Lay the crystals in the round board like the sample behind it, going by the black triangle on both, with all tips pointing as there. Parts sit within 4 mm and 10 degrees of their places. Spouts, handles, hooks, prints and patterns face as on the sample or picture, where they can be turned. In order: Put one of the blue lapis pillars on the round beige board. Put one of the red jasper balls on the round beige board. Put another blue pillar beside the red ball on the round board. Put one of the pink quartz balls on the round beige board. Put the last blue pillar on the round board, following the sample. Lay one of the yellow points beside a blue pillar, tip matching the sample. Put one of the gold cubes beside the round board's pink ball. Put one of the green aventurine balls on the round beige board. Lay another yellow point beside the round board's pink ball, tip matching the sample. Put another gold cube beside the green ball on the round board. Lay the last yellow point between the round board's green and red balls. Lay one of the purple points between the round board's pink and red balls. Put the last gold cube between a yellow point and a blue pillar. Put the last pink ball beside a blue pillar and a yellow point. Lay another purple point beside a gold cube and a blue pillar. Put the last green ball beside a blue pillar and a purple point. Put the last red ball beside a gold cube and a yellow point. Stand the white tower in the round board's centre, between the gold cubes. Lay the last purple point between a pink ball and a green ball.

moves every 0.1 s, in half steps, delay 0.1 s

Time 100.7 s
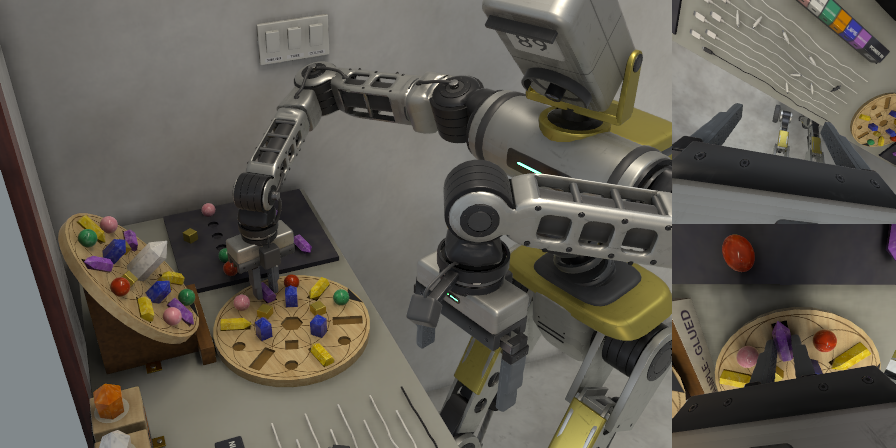C535 R462730528500600500584500554022e488657593 L531655401500600500439500579110e602613399

hold
hold
R500502502500500500510
R500502502500500500509
hold
hold
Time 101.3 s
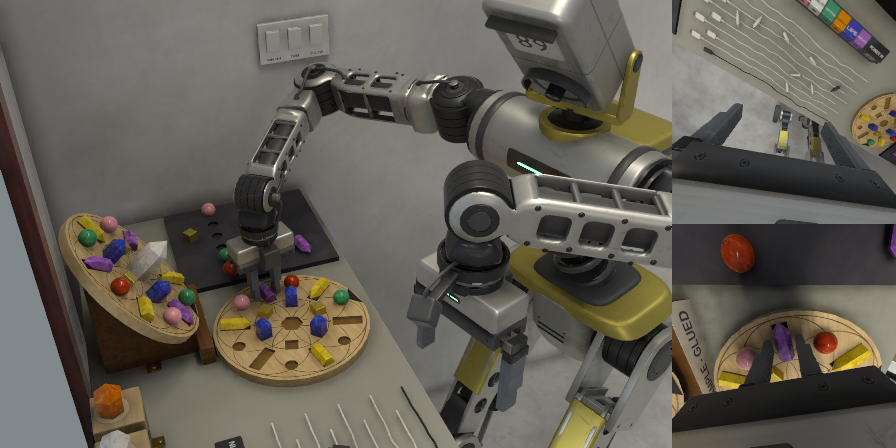C535 R462730528500600501584500554031e488657593 L531655401500600500439500579110e602613399

R500490500
R500470500
R487454512500498500500
R469450534500494500500
R450458557500490500500
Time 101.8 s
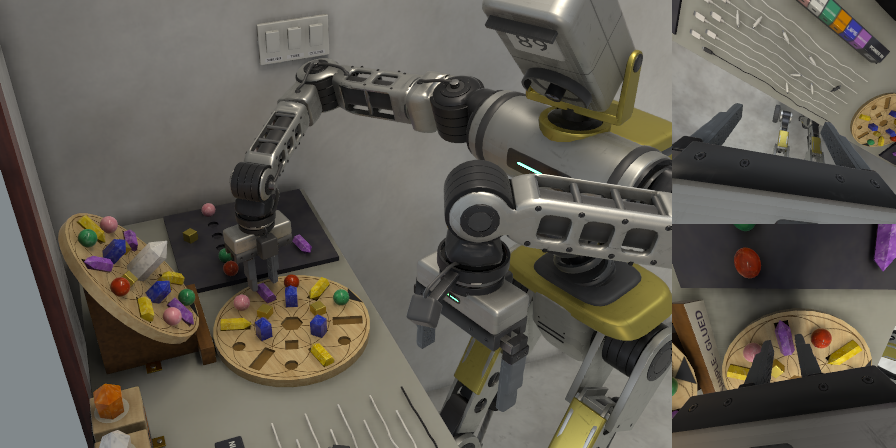C535 R460723530500600500584500555031e489656594 L531655401500600500439500579110e602613399

R439468569500488500500
R432478574500488500500
R429486577500488500500
R431492578500486500500
R431498578500486500500
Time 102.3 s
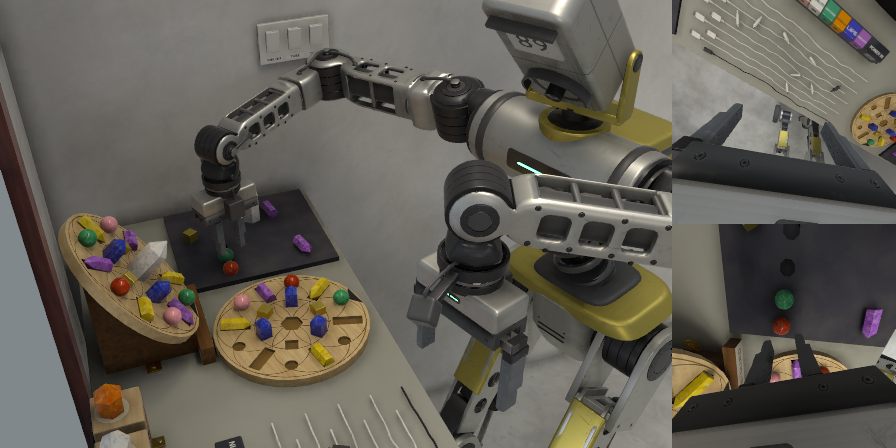C535 R443716549500600500577500564031e493653600 L531655401500600500439500579110e602613399

R429500577500486500500
R430504576500486500500
R434510572502486502500
R439516567502486502500
R452518554502488502500e482502478
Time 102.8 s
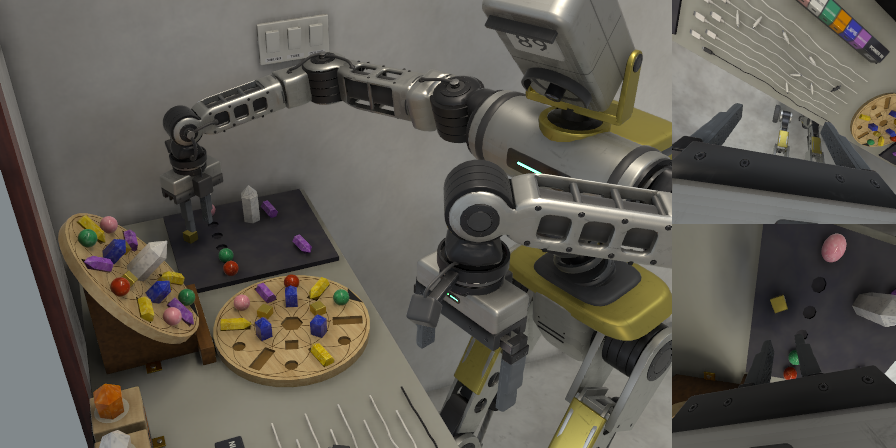C535 R423718571500600500568500574031e490654596 L531655401500600500439500579110e602613399

R469520532500490500500
R483516515500494500500
R494510507
hold
hold
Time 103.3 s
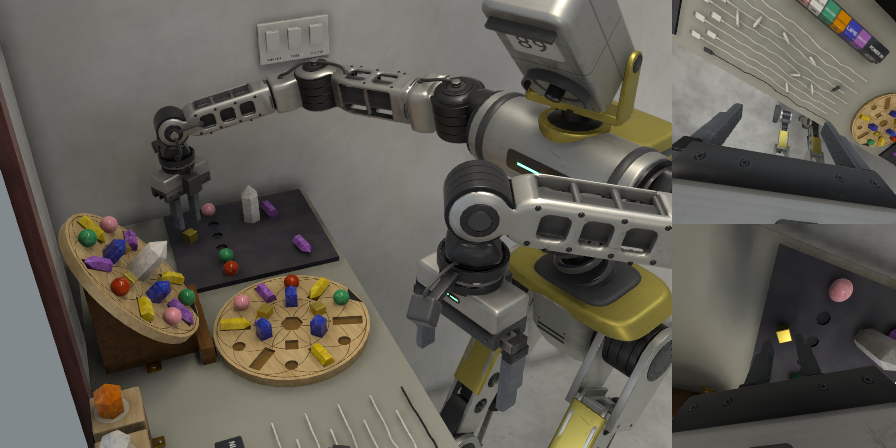C535 R419721576500600500564500577031e488655593 L531655401500600500439500579110e602613399

hold
R500514500500498500500
R500528500
R500534500
R498530500
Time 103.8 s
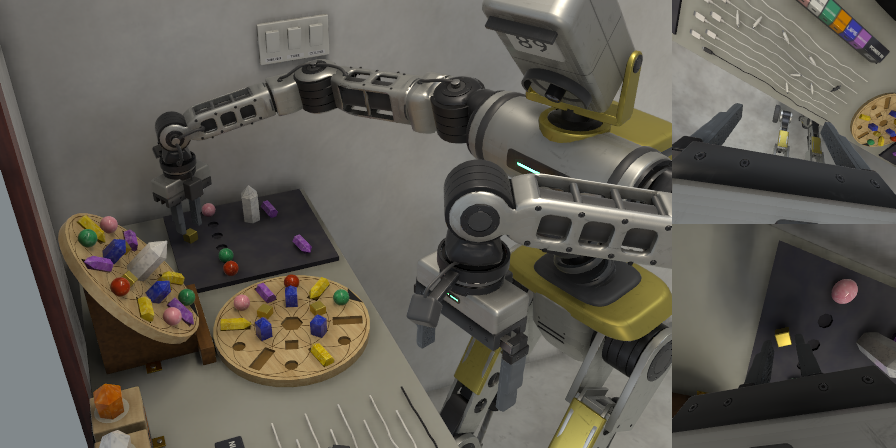C535 R419725576500600500563500577031e488656593 L531655401500600500439500579110e602613399

R500522500
R500514500
hold
hold
hold
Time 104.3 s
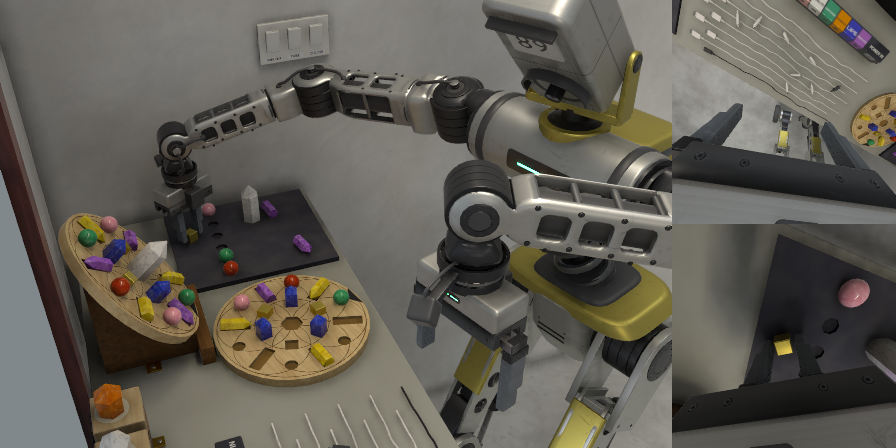C535 R419729576500600500564500577031e487657592 L531655401500600500439500579110e602613399

R500500500500500500469
hold
hold
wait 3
R500480498
R503458495
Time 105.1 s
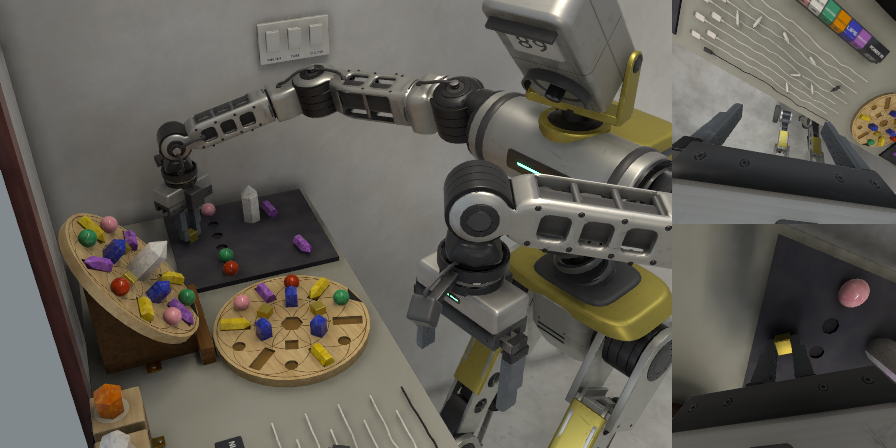C535 R419729576500600500564500577020e487657592 L531655401500600500439500579110e602613399

R517442477500506500500
R531440455500514500500
R546450432500518500500
R557462418500522500500
R563472411500524500500
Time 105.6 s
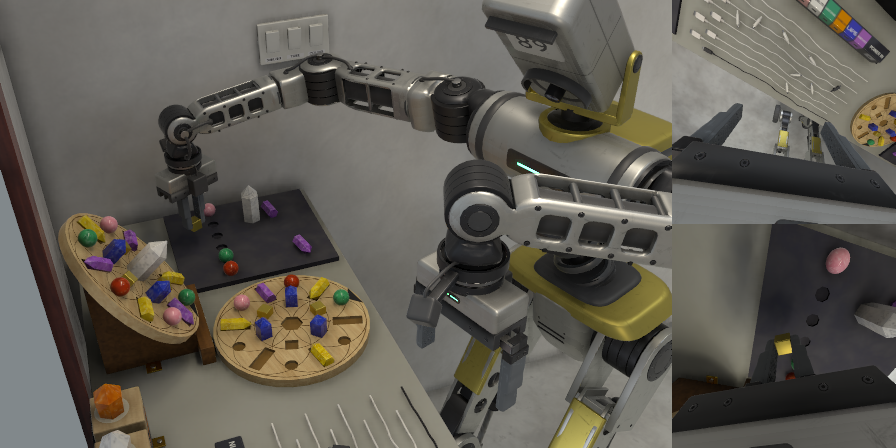C535 R425716567500600500570500572020e491653597 L531655401500600500439500579110e602613399

R563480409500526498500
R564488407500526498500
R566492405500524500500
R566496405498524500500
R566500405498526500500e479498473
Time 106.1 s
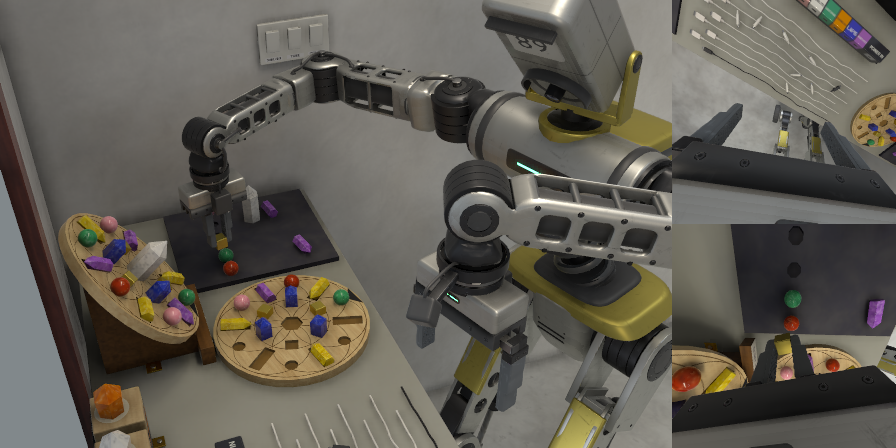C535 R444711540499600501585500553020e489653595 L531655401500600500439500579110e602613399

R564504407500526498500e475502462
R564506407500526498500e472508456
R566512407500526498500
R563516409500524500500
R563522409500524500500
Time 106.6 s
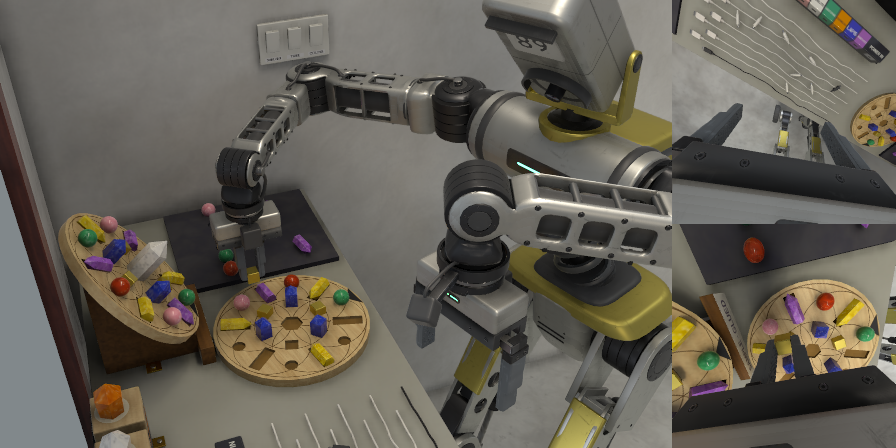C535 R461713516500600501595499532020e482656582 L531655401500600500439500579110e602613399

R561528412498526500500
R552538425498526500500
R543544441500524500500
R526540464500520500500
R512532482500514500500
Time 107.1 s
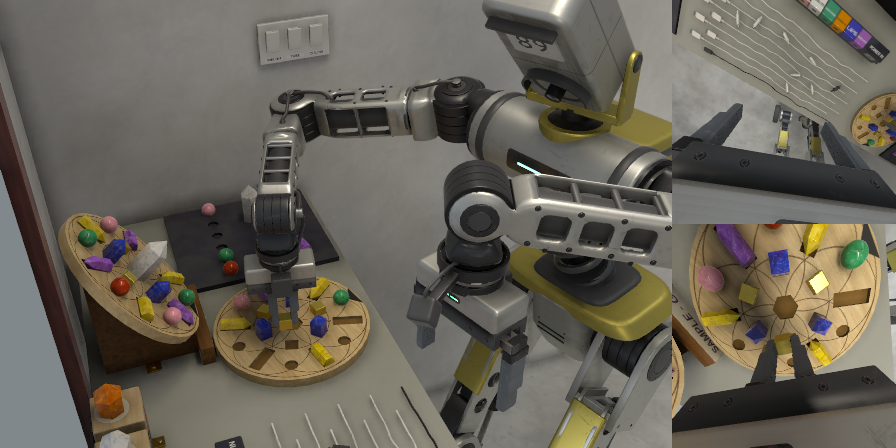C535 R475723496501600501599499510020e477662567 L531655401500600500439500579110e602613399

R503518495500508500500
hold
R500500500
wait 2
R498504502
R498510502
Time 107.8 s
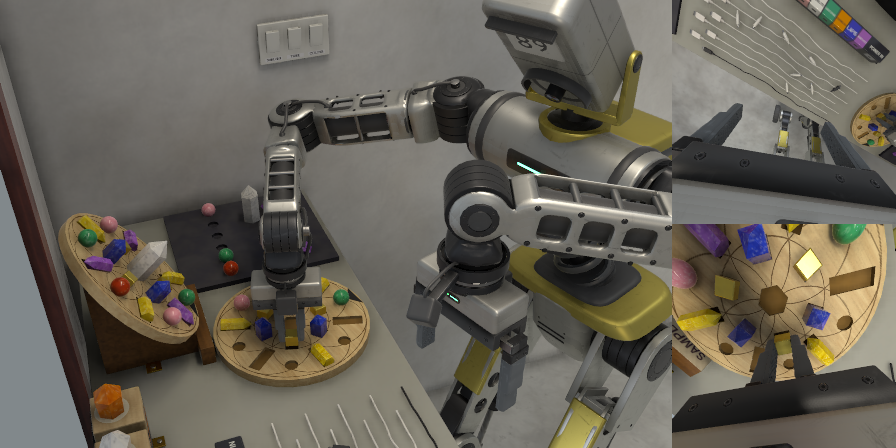C535 R475726495501600501600499505020e477663566 L531655401500600500439500579110e602613399

R498514502
R500512500
R500508500
R500506500
hold
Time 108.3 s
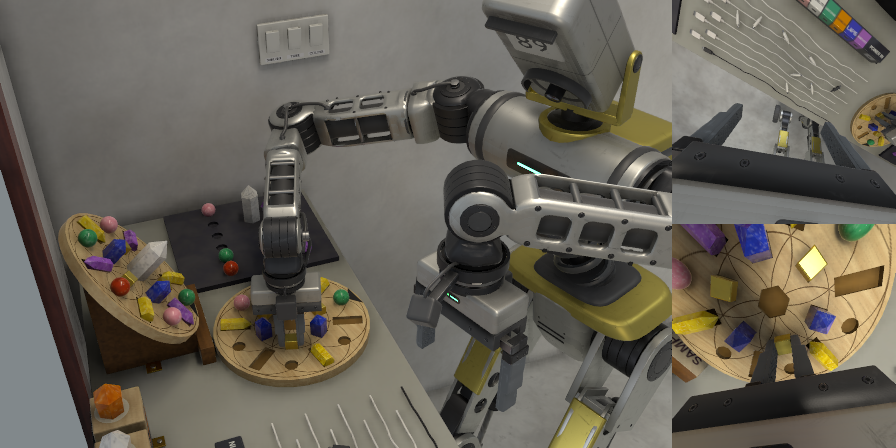C535 R475729495500600501600499505020e478664566 L531655401500600500439500579110e602613399

hold
R500502500500500500510
R500502500500500500509
hold
hold
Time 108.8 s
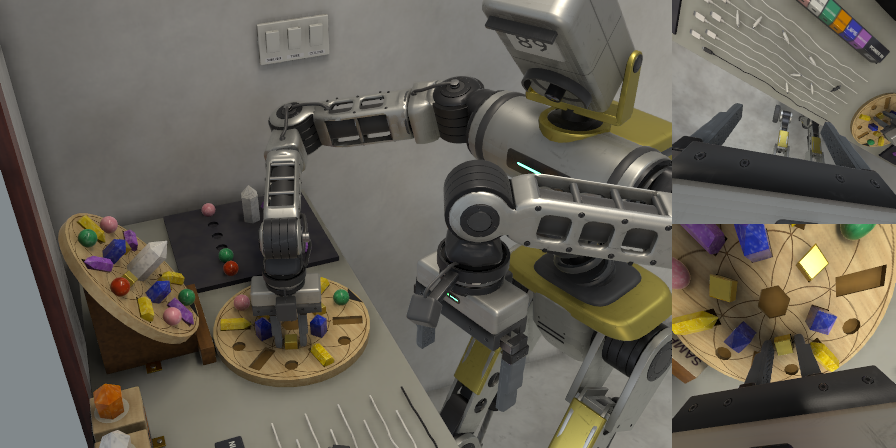C535 R475729495500600501600500505029e478664566 L531655401500600500439500579110e602613399

R500496500
R500480502
R497460505e498476512
R486448528500498500500
R475448554502496500510
R464458576502496500500
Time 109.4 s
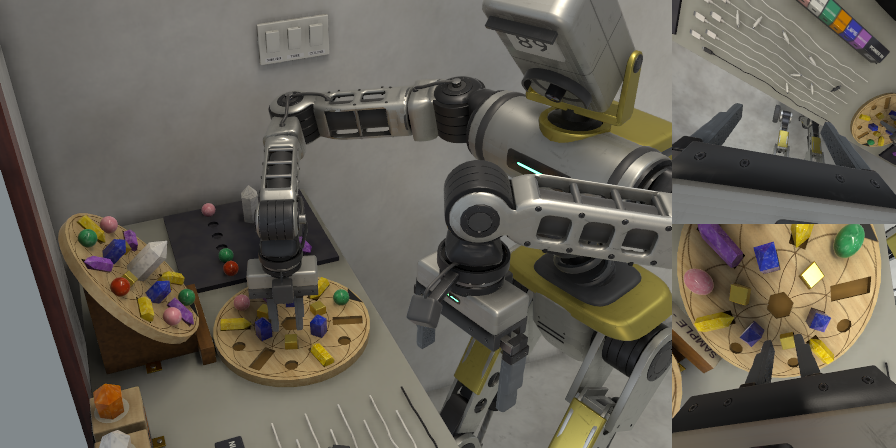C535 R472720501500600501600500506039e478659572 L531655401500600500439500579110e602613399

R458468585502494500500
R457478589504494501500
R457482591504494499500
R455486593504494499500
R455490593504494501500
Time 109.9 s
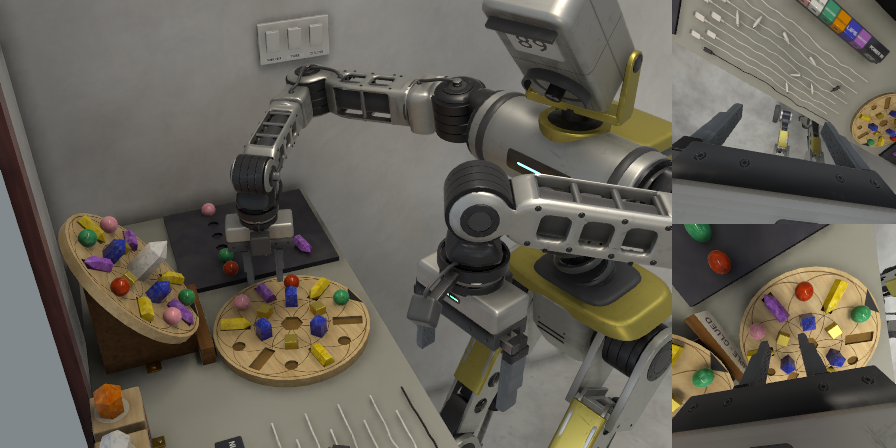C535 R462714522500600503599500511039e484655587 L531655401500600500439500579110e602613399

R457492593504494501500
R457494593504494501500
R455496593504494501500
R455498591504494501500
R455498591504494501500
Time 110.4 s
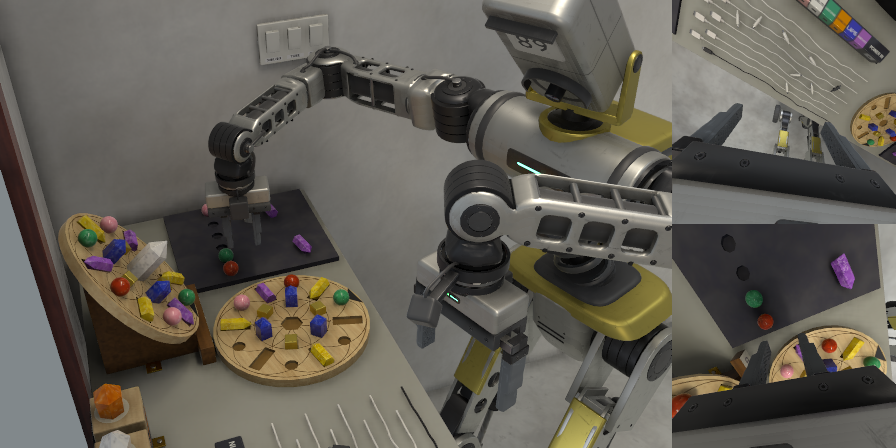C535 R450712547499600506599500517039e493652600 L531655401500600500439500579110e602613399

R455500593504492501500
R455502593504492501500
R457504593504494503500
R457506593504494503500
R455508591504494501500
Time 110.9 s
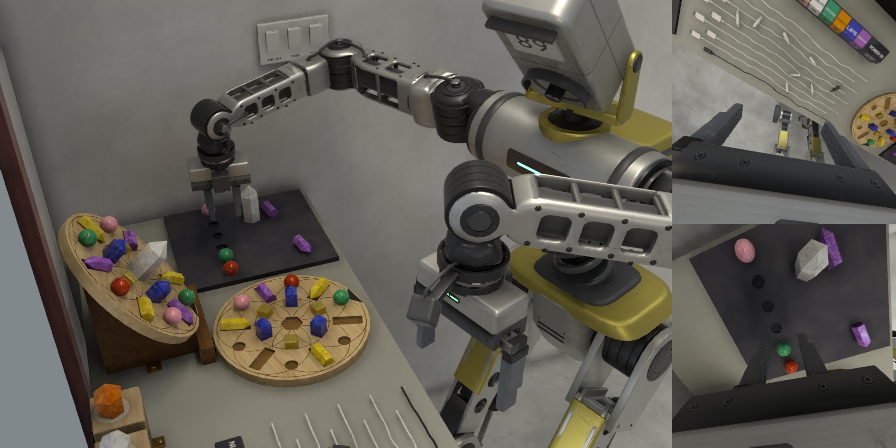C535 R439713572498600509597500523039e499650606 L531655401500600500439500579110e602613399

R455512591504494501500
R457516589504494503500
R461520584505494503500
R465524572506492501500
R476526548504494501500
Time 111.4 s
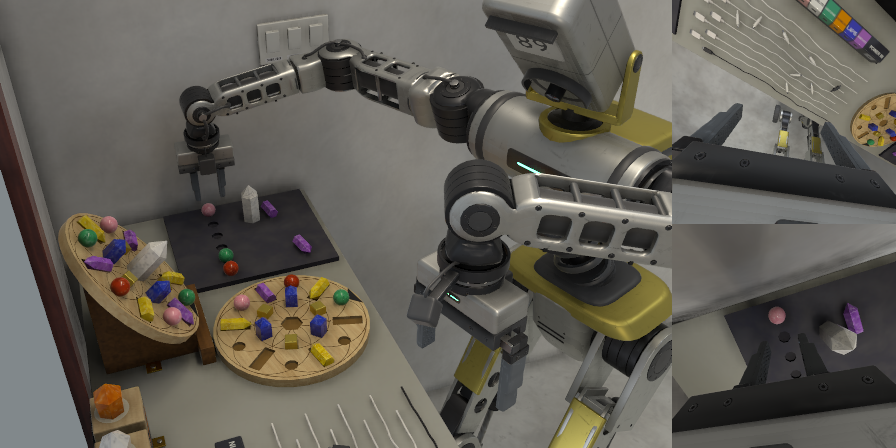C535 R427717595497599513596500528039e499651606 L531655401500600500439500579110e602613399

R486524528502496500500
R494514511
hold
hold
R502500500
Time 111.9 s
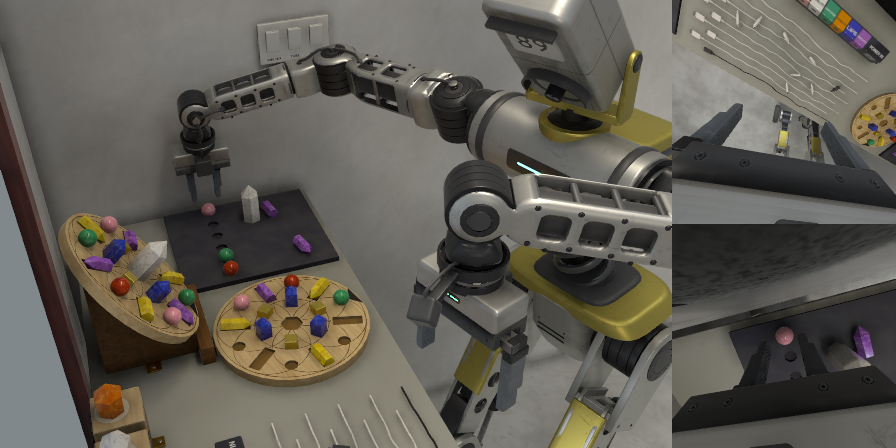C535 R425721600496599514595499531039e497652604 L531655401500600500439500579110e602613399

R500504500
R500518502
R500532502
R500538502
R500536500
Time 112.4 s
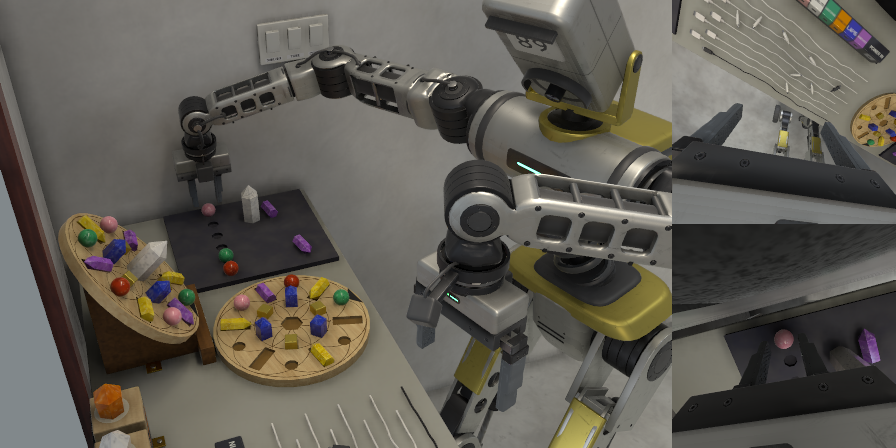C535 R425726601496599514595499531039e496654603 L531655401500600500439500579110e602613399

R500526500
R500516500
R500508500
hold
hold
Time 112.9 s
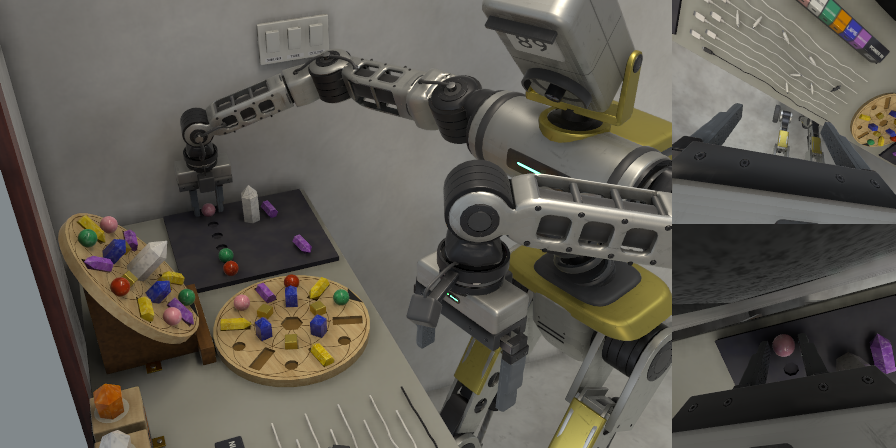C535 R425730601496599514595499531039e495655602 L531655401500600500439500579110e602613399

R500500500500500502461
hold
R500500500500500500500
hold
hold
hold
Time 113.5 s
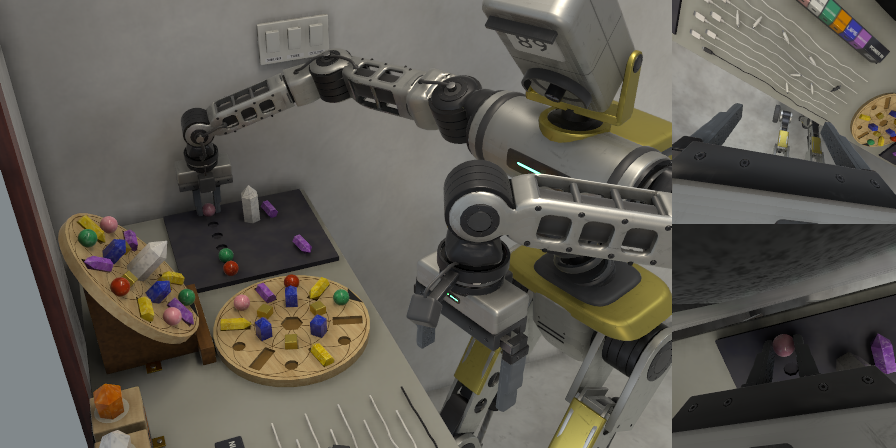C535 R425731601496599514595500531027e495655602 L531655401500600500439500579110e602613399

R500478500
R503458495
R517446475
R534446452
R548454434
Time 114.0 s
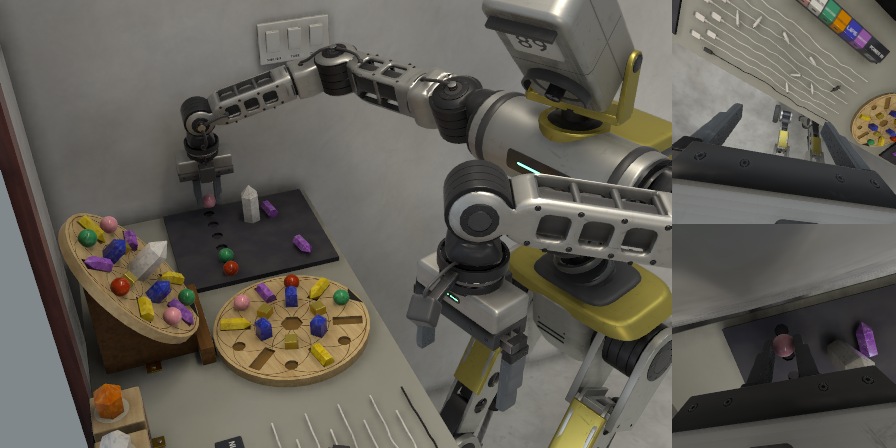C535 R428720595495599514595500531027e499651606 L531655401500600500439500579110e602613399

R557464422
R560474414
R561480412
R563486413
R563488411
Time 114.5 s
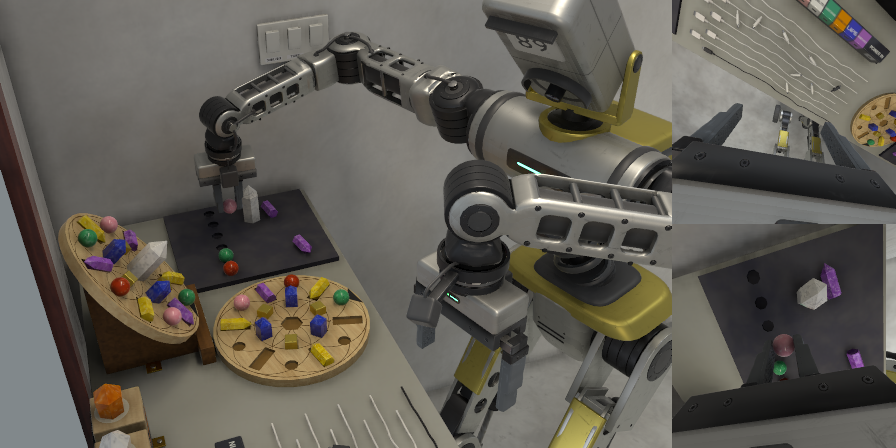C535 R444713573495599514595501531027e503649609 L531655401500600500439500579110e602613399

R563490411
R563492411
R561494410
R561498410
R563498411
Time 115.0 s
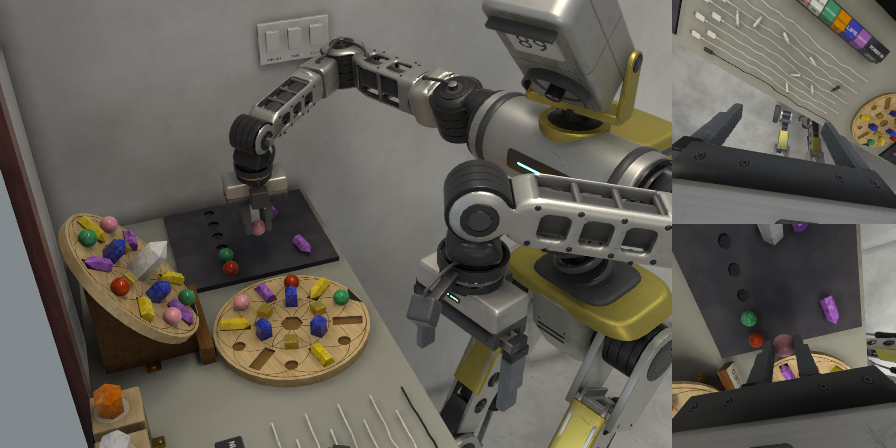C535 R459711552495599514595500531027e500650607 L531655401500600500439500579110e602613399

R563500411e458516457
R563502411
R561502410
R563504413
R563506413
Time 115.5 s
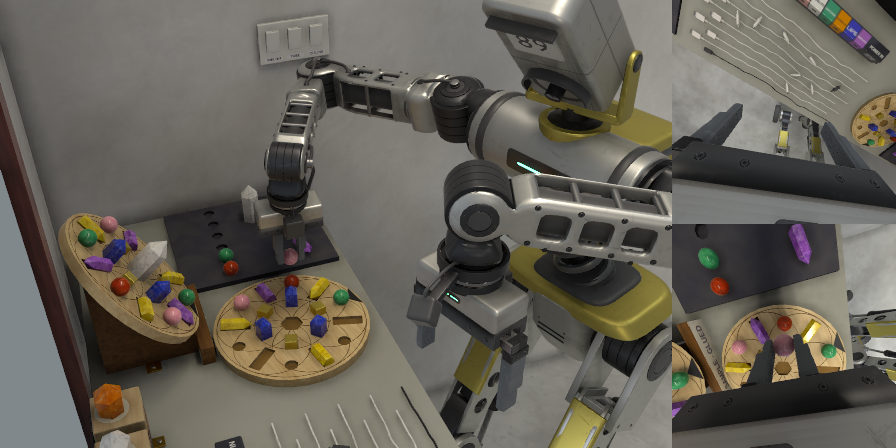C535 R477711526495599514595500531027e486657590 L531655401500600500439500579110e602613399

R563510411
R563512411e463524403
R563518413e469522400
R557524418
R546538436
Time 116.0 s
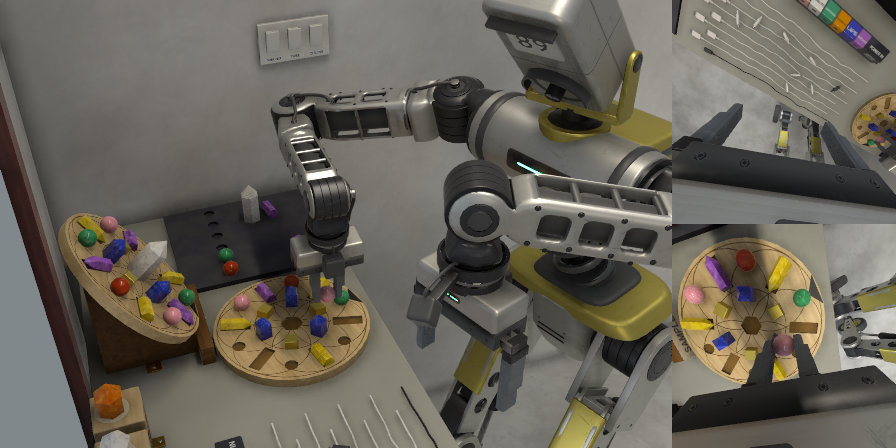C535 R493716503495599514595500531027e477664565 L531655401500600500439500579110e602613399

R531550455
R517550479
R504538493500500500500
R500520500
hold
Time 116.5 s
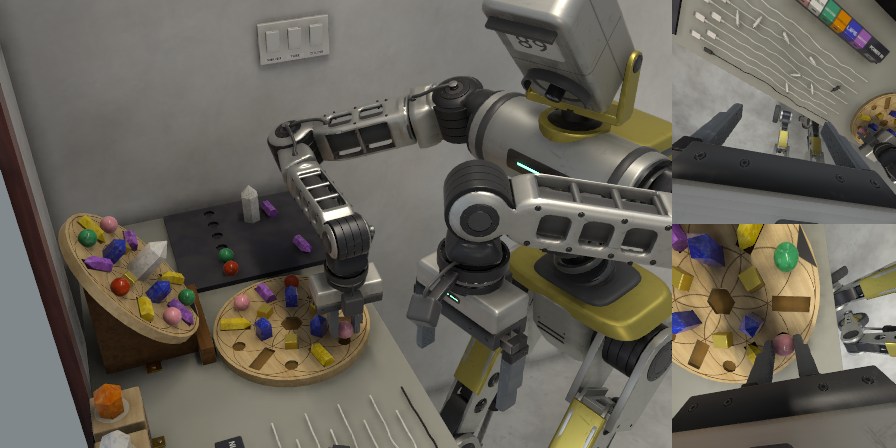C535 R498726497496599514595500530027e478669558 L531655401500600500439500579110e602613399

R500500500
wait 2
R498504500
R498508502
R498512502
R500512500
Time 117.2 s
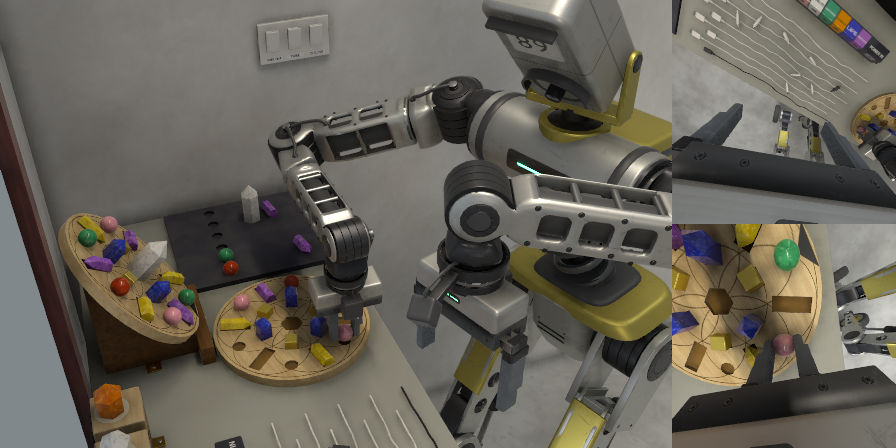C535 R497727497496599514595500531027e478670558 L531655401500600500439500579110e602613399

R500510500
R500506500500500500510
hold
hold
hold
R500496500
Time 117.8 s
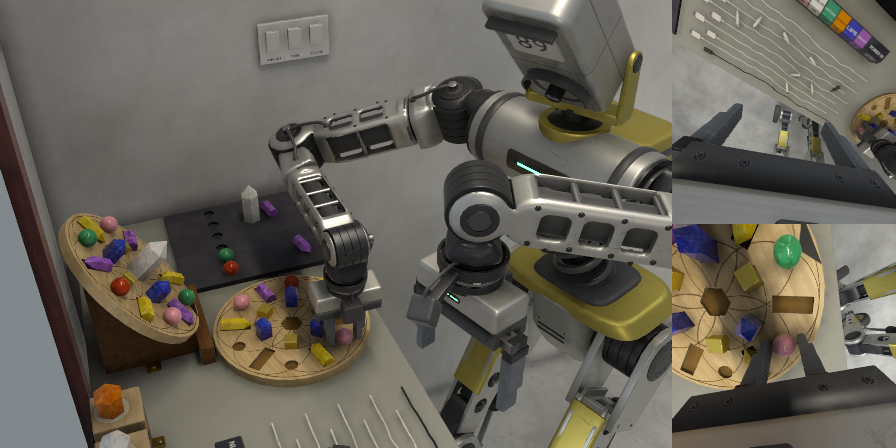C535 R497729497496599514595500530037e478671558 L531655401500600500439500579110e602613399

R500480500
R499460506
R492446527498498500500
R483444554498496500496
R476454577496494497500
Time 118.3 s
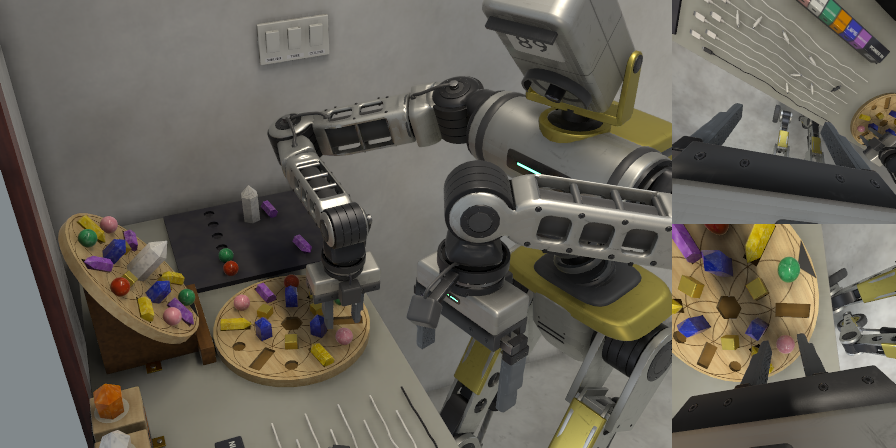C535 R496719503495599513595500532033e478666565 L531655401500600500439500579110e602613399

R473466591496492497500
R470476596495490497500
R470484598495490497500
R470490600496490499500
R469494602496492499500
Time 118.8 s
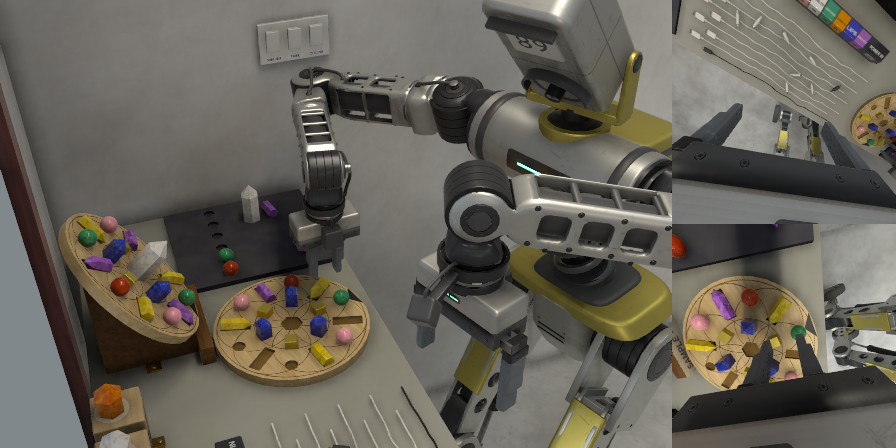C535 R488713528497600508592500540033e490656596 L531655401500600500439500579110e602613399

R469500602496492497500
R469504602496490497500
R470510600496490497500
R470516598496492497500e579466551
R473524591496492497500
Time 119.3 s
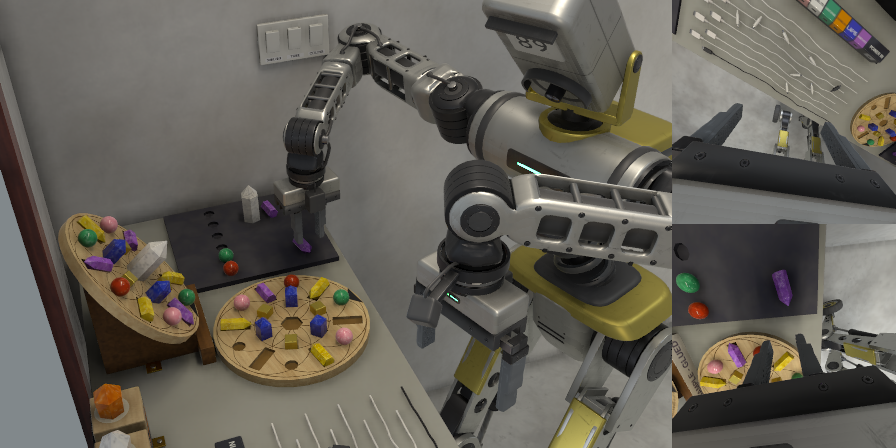C535 R481714552499600504589500546033e509646613 L531655401500600500439500579110e602613399

R476528577496490499500
R486530550496492499500
R492528527498494500500
R496518511
hold
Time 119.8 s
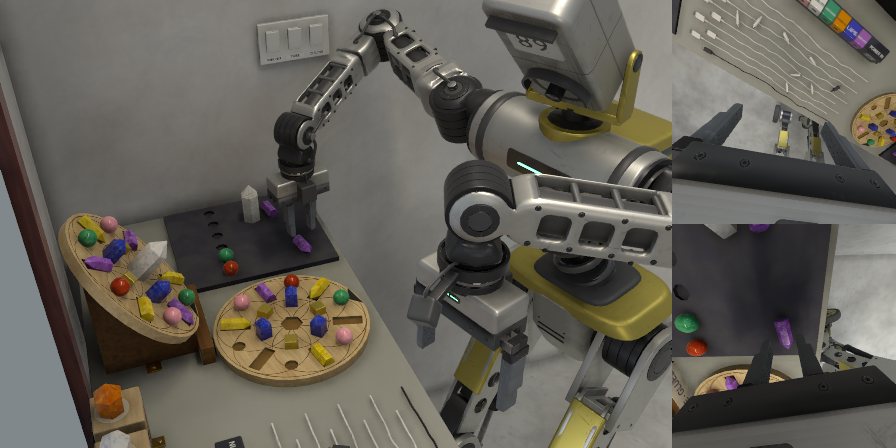C535 R477721567500600500585500552033e520641619 L531655401500600500439500579110e602613399

hold
hold
R502514498
R502530498
R502536500
R500532502500502500500
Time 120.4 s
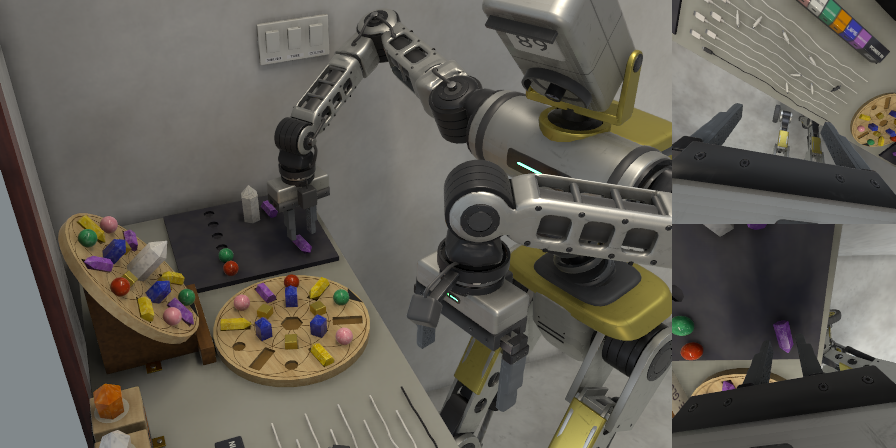C535 R477724566500600501585500552033e519641618 L531655401500600500439500579110e602613399

R500524500
R500514500
R500506500
hold
hold
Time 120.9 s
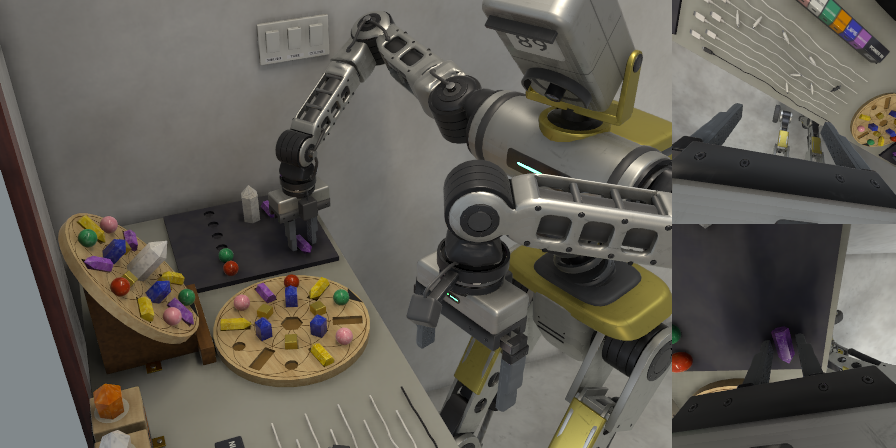C535 R477730566500600501586500552033e516642617 L531655401500600500439500579110e602613399

R500500500500500500467
hold
hold
hold
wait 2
R500480500
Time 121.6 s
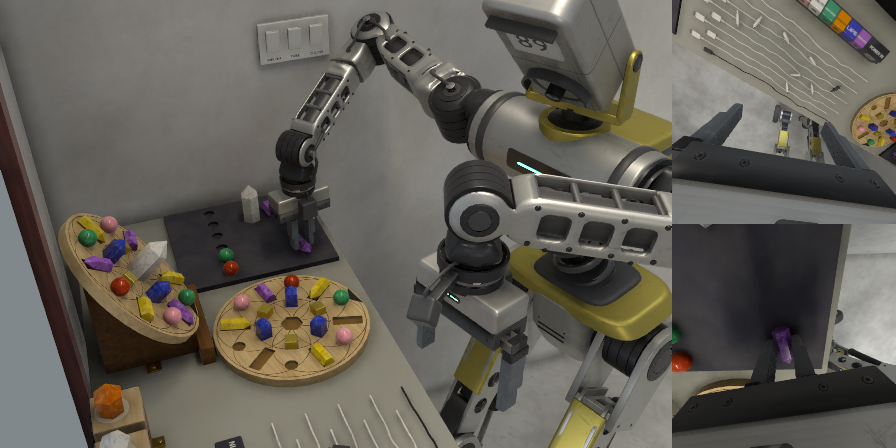C535 R477730566500600501586500552022e516642617 L531655401500600500439500579110e602613399

R499458494
R495444473500508500500
R492442447500516498500
R488450420500526498500
R485462403500532500500
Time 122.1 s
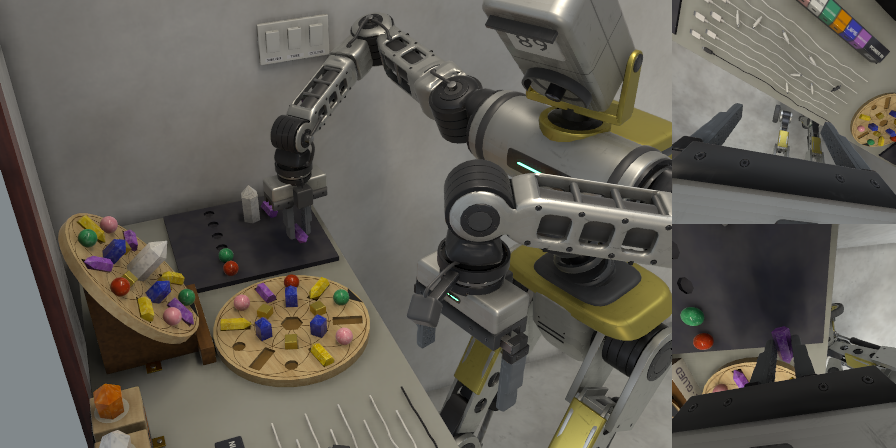C535 R476718559500600501590500544022e516643617 L531655401500600500439500579110e602613399

R483472394500534500500
R483480392498534500500
R483488392498534500500
R483492392500534502500
R483498392500534502500e433528409
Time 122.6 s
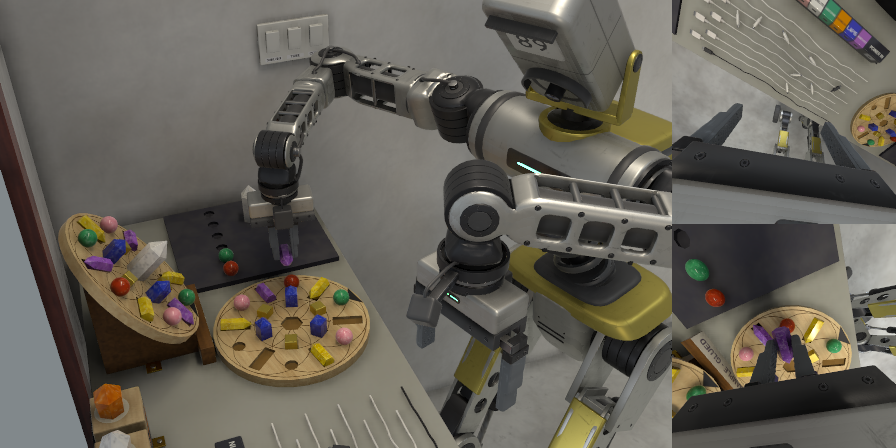C535 R471712531501600500599499515022e495653602 L531655401500600500439500579110e602613399

R481500390500534500500e440520404
R483504392500534500500
R483510392500534500500
R483520394500534502500
R484528399500534502500
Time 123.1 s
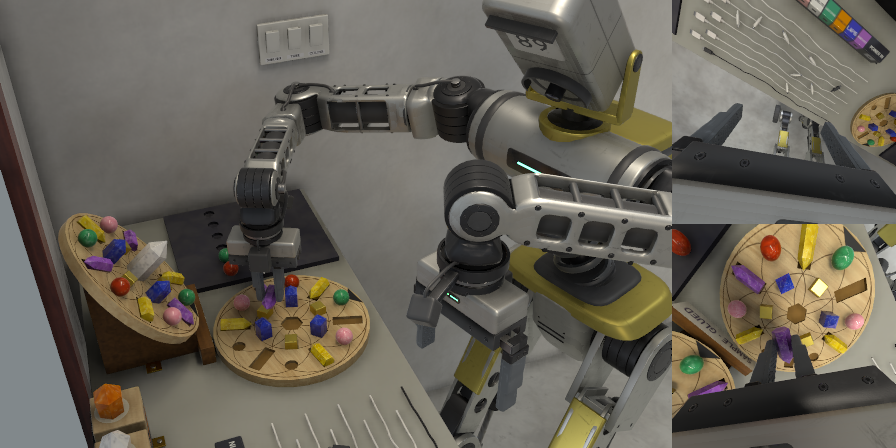C535 R466714499501600501598500480022e478661570 L531655401500600500439500579110e602613399

R489544422500534502500
R494556450498532500500
R496554479498526500500
R497540493500520502500
R498522500
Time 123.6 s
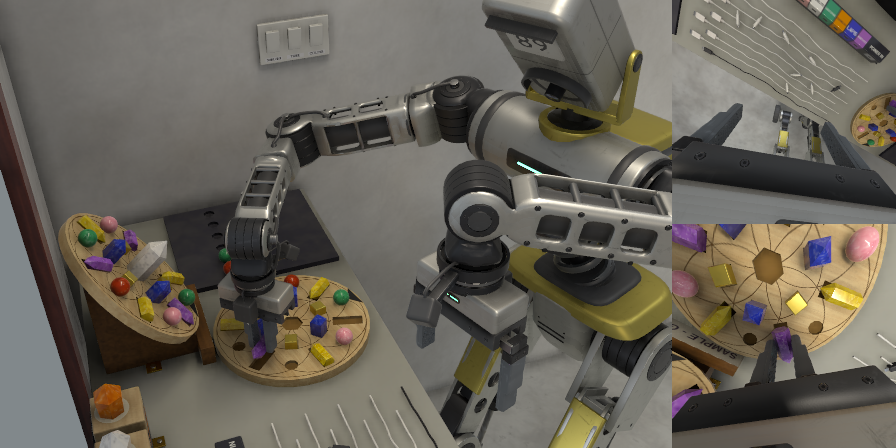C535 R464725487501600501590500457022e477666558 L531655401500600500439500580110e602613399

hold
hold
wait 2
R500504502
R498510502
R498514502
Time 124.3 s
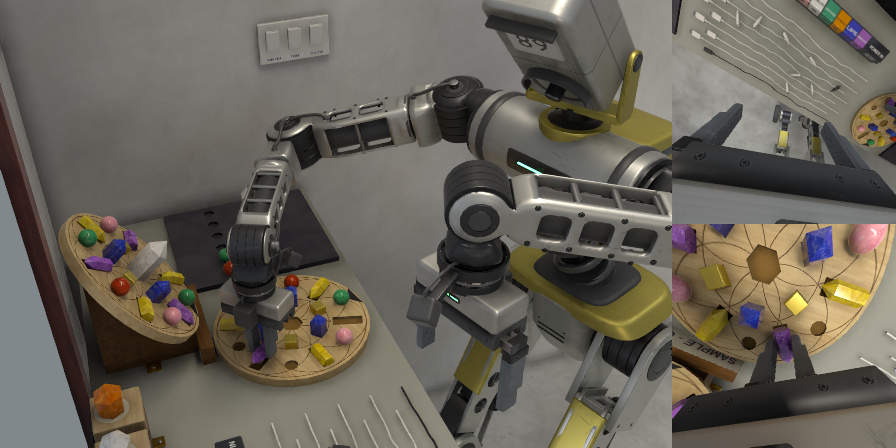C535 R464727487500600501589500455022e477667558 L531655401500600500439500579110e602613399

R500514500
R500510500
R500506500
hold
hold
R500502500500502500510
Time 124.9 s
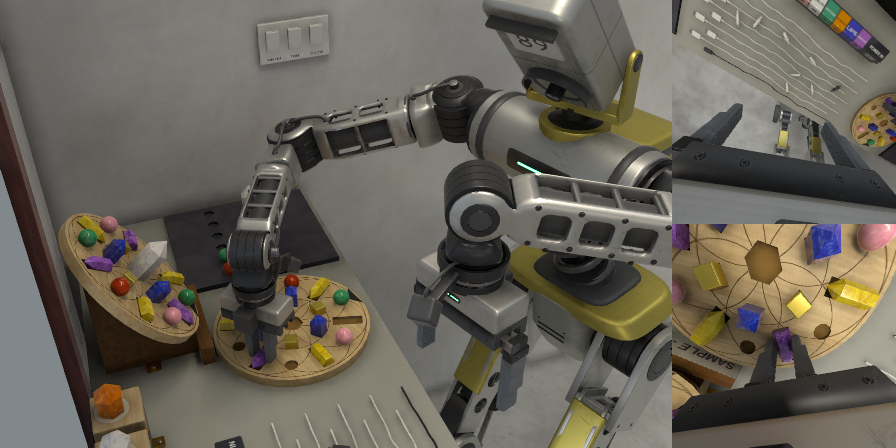C535 R463729487500600501589500455022e477668558 L531655401500600500439500579110e602613399

R500502500500502500509
R500502500
hold
R500490500
R500470500
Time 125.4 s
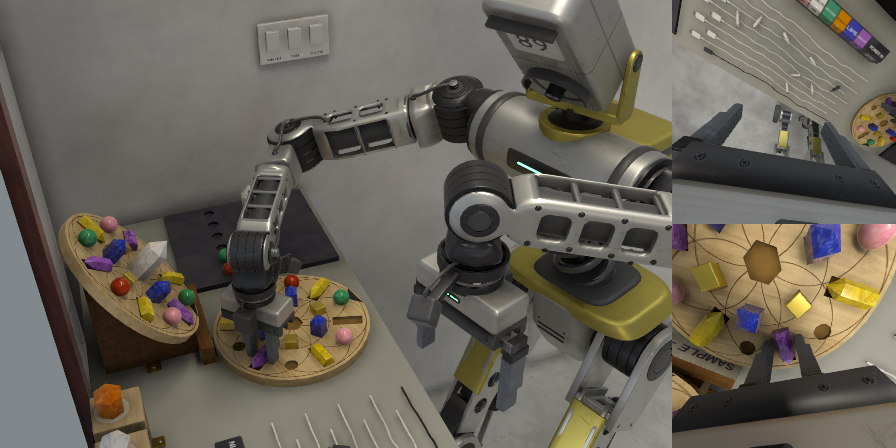C535 R463729487500600501589500454031e477668558 L531655401500600500439500579110e602613399

R495450513
R486440538
R477444565498500500509
R471454584
R468466596
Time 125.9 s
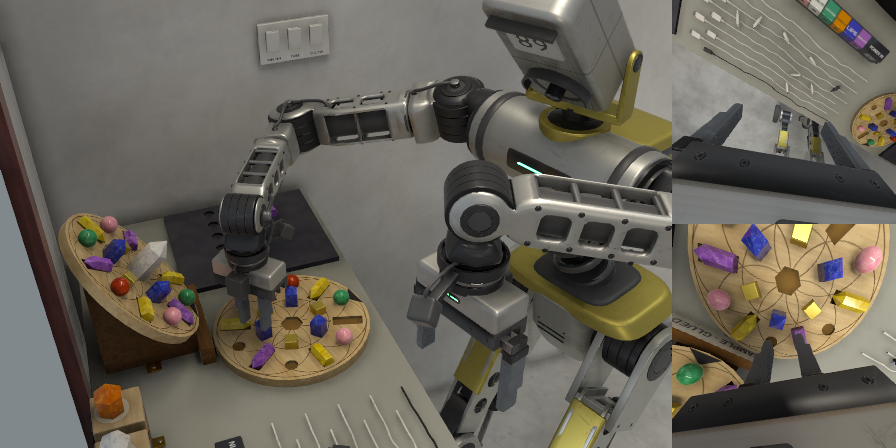C535 R459716500500600500589500454031e478662570 L531655401500600500439500579110e602613399

R465478601
R465486603
R464492605
R464496605
R465500603
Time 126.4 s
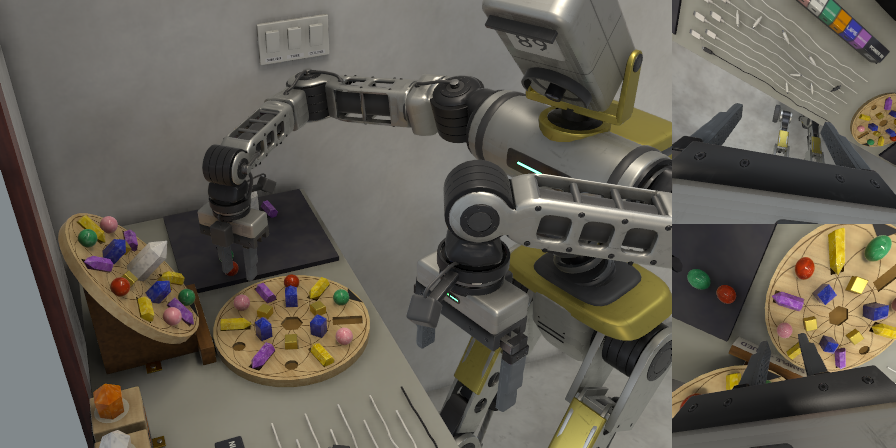C535 R451712524500600500589500454040e484658586 L531655401500600500439500579110e602613399

R465506603
R465512603
R466520595
R471526584
R479530563
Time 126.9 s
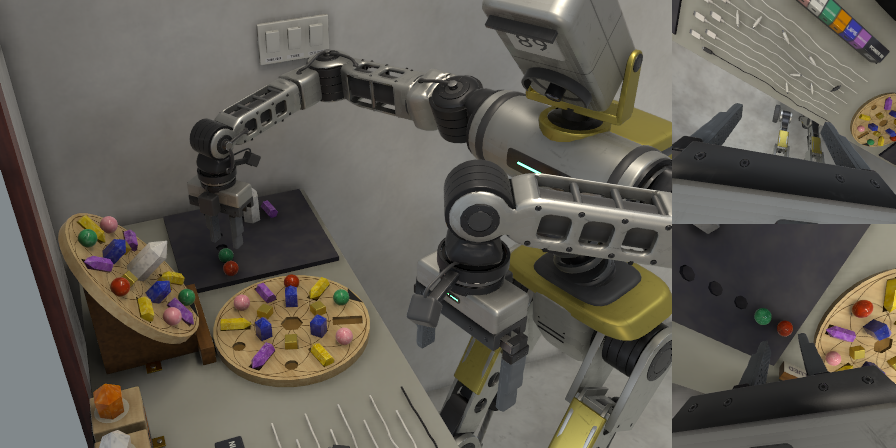C535 R442715551500600500589500454040e493654600 L531655401500600500439500579110e602613399

R488530538
R494524517
hold
hold
hold
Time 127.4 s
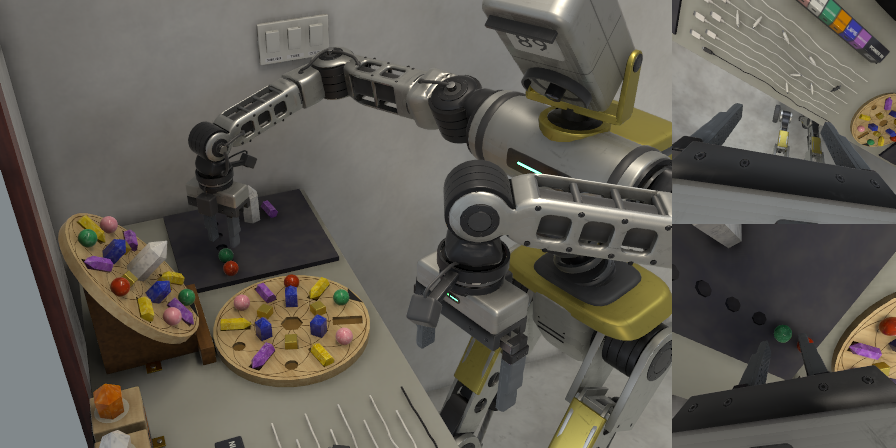C535 R440721558500600500589500454040e495653602 L531655401500600500439500579110e602613399

R500500500
R500502500
R498518502
R496534501
R498540502
R500536502
